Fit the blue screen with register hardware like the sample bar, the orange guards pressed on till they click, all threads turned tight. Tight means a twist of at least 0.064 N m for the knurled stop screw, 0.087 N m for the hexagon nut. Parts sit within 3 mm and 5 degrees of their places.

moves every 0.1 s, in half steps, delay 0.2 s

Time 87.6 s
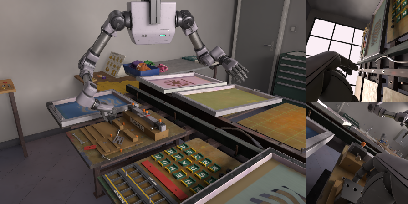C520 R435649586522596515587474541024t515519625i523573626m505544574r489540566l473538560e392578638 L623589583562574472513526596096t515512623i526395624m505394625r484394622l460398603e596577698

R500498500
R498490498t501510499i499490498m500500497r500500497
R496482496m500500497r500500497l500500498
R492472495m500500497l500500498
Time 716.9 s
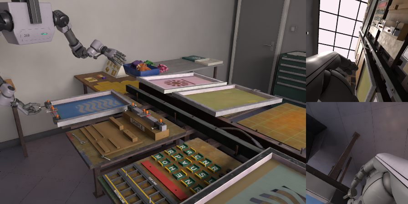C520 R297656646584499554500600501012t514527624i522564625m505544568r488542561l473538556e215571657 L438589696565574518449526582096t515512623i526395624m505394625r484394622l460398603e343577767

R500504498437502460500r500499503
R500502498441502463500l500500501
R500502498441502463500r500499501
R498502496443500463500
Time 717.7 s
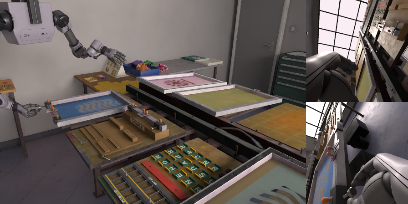C520 R297657646584500554548546425010t515529624i522564625m505543574r489540566l473538559e214573651 L438589696565574518449526582096t515512623i526395624m505394625r484394622l460398603e343577767

R503498494415502444500
R504498498430500453500
R504498500460498474500
R502498502487498491500
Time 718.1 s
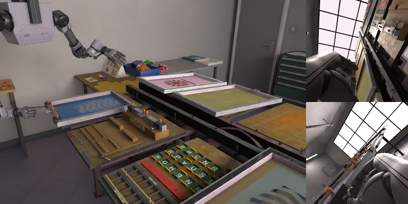C520 R297657644585500553552478417010t515528624i522564625m505543574r489540566l473538559e228586641 L438589696565574518449526582096t515512623i526395624m505394625r484394622l460398603e343577767

hold
hold
R500500502t500502500i500499500
R498500502502498500500t500504500i500497500
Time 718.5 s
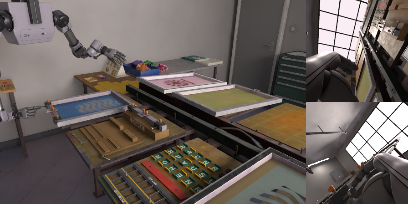C520 R297657644585500553550466421010t515528624i522564625m505543574r489540566l473538559e236590635 L438589696565574518449526582096t515512623i526395624m505394625r484394622l460398603e343577767

hold
R500500500504500502500t500504500i500497500
R500500500508500505500t500503500i500497500
R500500502515500509500t500499500i500497500
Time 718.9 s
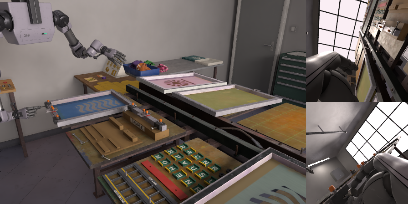C520 R297657645584500554551466421006t515532624i522562625m505543574r489540566l473538559e236590635 L438589696565574518449526582096t515512623i526395624m505394625r484394622l460398603e343577767

R500500502542500526500t500501500i500499500
R500502504568500544500t501507498i500494498m500500498r500500498l500500499
R498500504576500549500t502514496i499490496m500500497r500500497l500500497
R498500502572500547500t502514496i499487495m500500497
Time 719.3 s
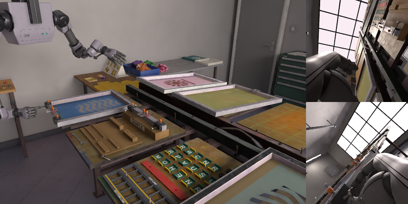C520 R297657645584499554554490416005t514532624i522561626m505543574r489540566l473538559e230587640 L438589696565574518449526582096t515512623i526395624m505394625r484394622l460398603e343577767

R498500502566500544500i499486495m500500497r500500497
R498502504560500542500i499487495m500500497r500500497l500500498
R498502502555502537500m500500497l500500498
R498500502551502533500m500500497r500500497l500500498
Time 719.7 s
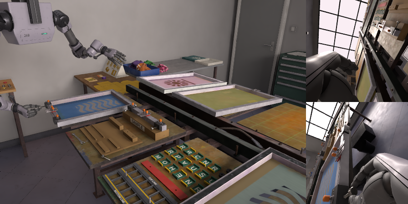C520 R297657646584499555548548427002t514534624i522560625m505543570r489540562l473538556e215575649 L438589696565574518449526582096t515512623i526395624m505394625r484394622l460398603e343577767

R498500502553500535500m500500497l500501498
R498500502557500537500
R498500502560500542500t503513496m500500497r500501498l500501498
R498500502564500544500
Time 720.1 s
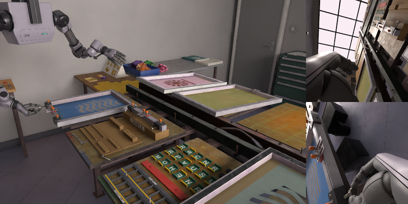C520 R297657646584499554532582452002t514534624i522559625m505543566r489540559l473538554e212569656 L438589696565574518449526582096t515512623i526395624m505394625r484394622l460398603e343577767

R498500502576500549500
R498500502589500556500m500501499r500501499l500501499
R498500502595500561500
R498500502598500565500
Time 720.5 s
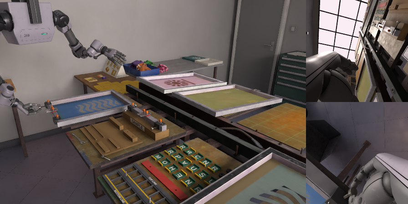C520 R297656646584499554502600499002t514534624i522559625m505543564r488541557l473539552e214569660 L438589696565574518449526582096t515512623i526395624m505394625r484394622l460398603e343577767

R498498502599498563500t504514496i499489496m500501499r500501499l500501499
R498498502601498563500
R500498500599498561500
R500498500599498561500
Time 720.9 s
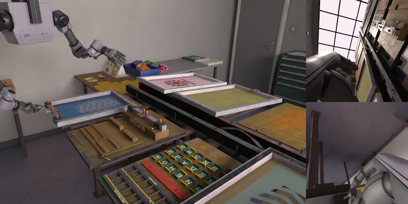C520 R297656646585500553462570561004t514533624i521558625m505545563r488542556l472540551e219578648 L438589696565574518449526582096t515512623i526395624m505394625r484394622l460398603e343577767

R500498500601498561500
R500498500593498559500
R500498498565500540500
R500500500529500517500
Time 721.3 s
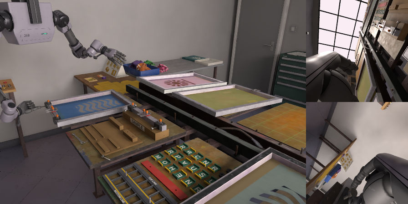C520 R297655646584500553447496584004t513532624i521558624m505545563r488543556l472540551e231588633 L438589696565574518449526582096t515512623i526395624m505394625r484394622l460398603e343577767

Rt505515495
hold
Rt504512496i499492497
R498500502498500498500t502504499i500497499
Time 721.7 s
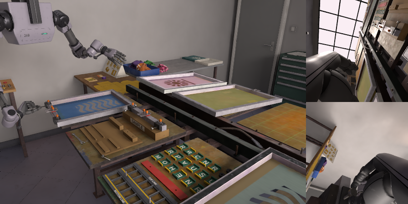C520 R297655645584500554448472581004t513533624i521558625m505545563r488543556l472540551e237591628 L438589696565574518449526582096t515512623i526395624m505394625r484394622l460398603e343577767

R498500502490500495500t500499500i500501500
R498502502460502474500
R498502504428502453500i500501500
R498502504407500441500t500499500i500501500
R500502504401500437500t500498500i500503500
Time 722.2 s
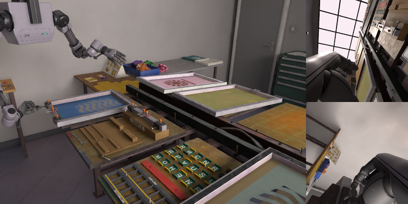C520 R297655646584501554447486583006t513531624i522560625m505545563r488543556l472540551e235590629 L438589696565574518449526582096t515512623i526395624m505394625r484394622l460398603e343577767

R500502504400500435500i500502500
R500502502401502437500
R500502500401502437500
R500504500401502437500t501499500i500501501m500499504r500499504l500499503
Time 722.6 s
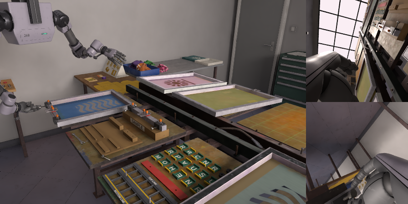C520 R296656646584500554457561567010t513528625i522562625m505545563r488543556l472540551e222581643 L438589696565574518449526582096t515512623i526395624m505394625r484394622l460398603e343577767

R502504498405502439500t501500500i500502501m500499506r500498506l501498505
R502504498407502441500t501500500r500497507l501498506
R502502498416502448500t501500500i500501500m500500506r500499505l500498505
R500502500430504455500i500501500m500500506r500500504l500499504
